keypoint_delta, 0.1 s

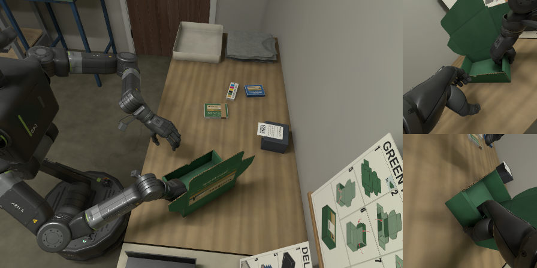R -64 998 457, 7 98 -18, 66 9 75, 3, tips 18 37 124, 22 57 126, 5 53 125, -12 49 120, -27 51 109. L -107 884 637, 16 98 -7, -91 17 38, 62, tips 15 -9 124, 21 -85 125, 4 -86 125, -13 -86 122, -28 -88 109. Base. Camera 1822, 3 78 62, 100 -4 0

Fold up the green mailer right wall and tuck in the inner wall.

R496500502515501504504500501t502537478i498475487m500490494r500500500l500500500 L500500500t500500500i500500500m501500500r501500500 B500500500
